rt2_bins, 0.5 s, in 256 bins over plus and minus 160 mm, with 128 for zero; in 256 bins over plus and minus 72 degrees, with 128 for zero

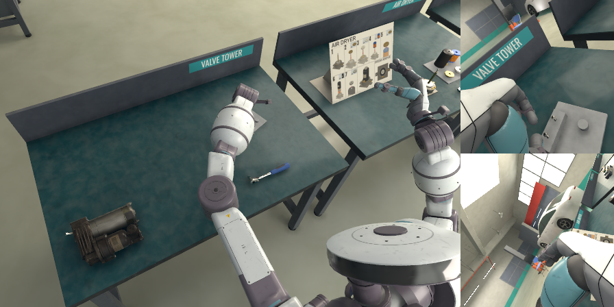R 561 -551 447, 96 27 10, 27 -96 4, 119, tips 21 -14 152, 30 130 154, 6 130 155. L 964 -266 58, 1 0 -100, -89 45 0, 8, tips 24 -38 133, 26 -79 135, 8 -54 93. Base. Camera 209 401 1134, 45 -37 -81, -58 -81 5

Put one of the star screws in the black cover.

0 128 128 128 128 128 128 0 128 128 128 128 128 128 128 128 128 126 124 113 128 128 128 238 128 128 128 128 128 128 128 128 128 128 128 128
